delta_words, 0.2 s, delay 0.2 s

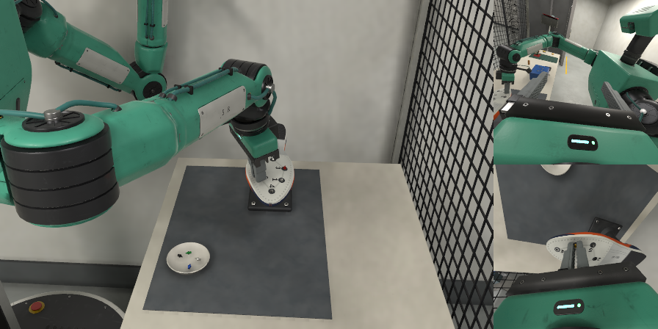R 15 540 762, 11 98 18, -42 -12 90, 6. L -258 230 1038, -18 7 -98, -98 -11 17, 110. Camera 713, -1 56 83, 100 1 0

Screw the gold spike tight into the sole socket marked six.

R down 1 near 1 tipaway 5 cw 49 tipleft 9 close 6 L right 0 tipaway 0
